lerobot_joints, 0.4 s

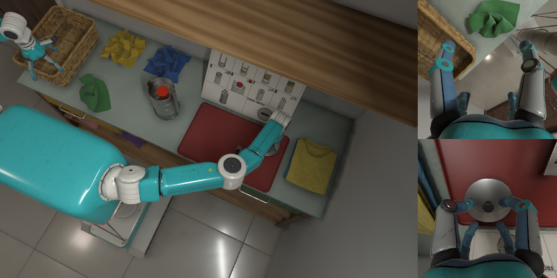R joints 55 73 -64 51 95 -76 -57, 478 -633 58, 0 -1 -100, 71 70 -1, 54, tips 0 -34 123, 34 0 123, 0 34 123, -34 0 123. L joints 66 77 -36 128 -73 107 -21, 339 298 275, -1 0 -100, 0 -100 0, 126, tips 0 73 123, 73 0 123, 0 -73 123, -73 0 123. Torso joints 444. Base. Camera -44 -583 1330, 31 14 -94, 40 -92 0
{"right_j1.pos": 54.7, "right_j2.pos": 72.9, "right_j3.pos": -64.1, "right_j4.pos": 50.7, "right_j5.pos": 94.7, "right_j6.pos": -76.4, "right_j7.pos": -56.7, "right_grip.pos": 43, "right_thumb_x.pos": 0.0, "right_thumb_y.pos": -33.7, "right_thumb_z.pos": 122.7, "right_index_x.pos": 34.2, "right_index_y.pos": 0.0, "right_index_z.pos": 122.8, "right_middle_x.pos": 0.0, "right_middle_y.pos": 34.1, "right_middle_z.pos": 123.2, "right_ring_x.pos": -33.9, "right_ring_y.pos": 0.0, "right_ring_z.pos": 123.1, "left_j1.pos": 65.5, "left_j2.pos": 76.6, "left_j3.pos": -35.7, "left_j4.pos": 127.6, "left_j5.pos": -72.8, "left_j6.pos": 106.9, "left_j7.pos": -21.4, "left_grip.pos": 100, "left_thumb_x.pos": 0.0, "left_thumb_y.pos": 72.7, "left_thumb_z.pos": 123.1, "left_index_x.pos": 72.8, "left_index_y.pos": 0.0, "left_index_z.pos": 123.1, "left_middle_x.pos": 0.0, "left_middle_y.pos": -72.8, "left_middle_z.pos": 123.1, "left_ring_x.pos": -72.8, "left_ring_y.pos": 0.0, "left_ring_z.pos": 123.1, "t1.pos": 443.5, "forward.pos": 0.0, "left.pos": 0.0, "turn_left.pos": 0.0}

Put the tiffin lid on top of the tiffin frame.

{"right_j1.pos": 53.8, "right_j2.pos": 71.1, "right_j3.pos": -64.1, "right_j4.pos": 48.5, "right_j5.pos": 94.3, "right_j6.pos": -75.2, "right_j7.pos": -57.5, "right_grip.pos": 39, "right_thumb_x.pos": 0.0, "right_thumb_y.pos": -29.7, "right_thumb_z.pos": 122.7, "right_index_x.pos": 30.2, "right_index_y.pos": 0.0, "right_index_z.pos": 122.8, "right_middle_x.pos": 0.0, "right_middle_y.pos": 29.1, "right_middle_z.pos": 123.2, "right_ring_x.pos": -29.0, "right_ring_y.pos": 0.0, "right_ring_z.pos": 123.1, "left_j1.pos": 64.2, "left_j2.pos": 76.6, "left_j3.pos": -36.4, "left_j4.pos": 128.2, "left_j5.pos": -74.2, "left_j6.pos": 105.7, "left_j7.pos": -21.7, "left_grip.pos": 100, "left_thumb_x.pos": 0.0, "left_thumb_y.pos": 72.7, "left_thumb_z.pos": 123.1, "left_index_x.pos": 72.8, "left_index_y.pos": 0.0, "left_index_z.pos": 123.1, "left_middle_x.pos": 0.0, "left_middle_y.pos": -72.8, "left_middle_z.pos": 123.1, "left_ring_x.pos": -72.8, "left_ring_y.pos": 0.0, "left_ring_z.pos": 123.1, "t1.pos": 453.5, "forward.pos": 0.0, "left.pos": 0.0, "turn_left.pos": 0.0}
